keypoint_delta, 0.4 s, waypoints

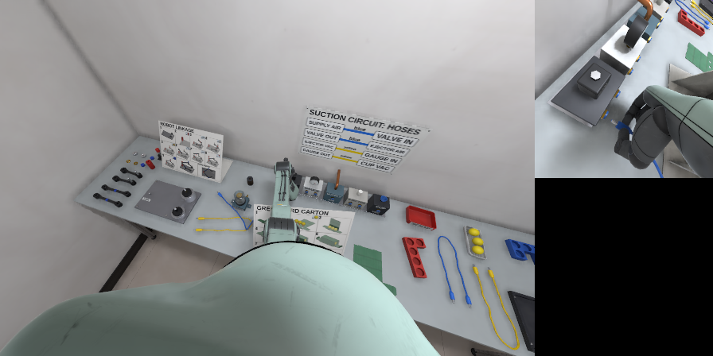R 86 942 557, -41 89 20, 83 46 -31, 0, tips 23 43 128, 24 69 131, 8 54 75, -14 52 67. Base. Head 20 55. Camera 991, 0 82 58, 100 0 0

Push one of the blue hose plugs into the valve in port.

R501499495502498515510502512t504520489i504480486m500500501r500500500 B500500500
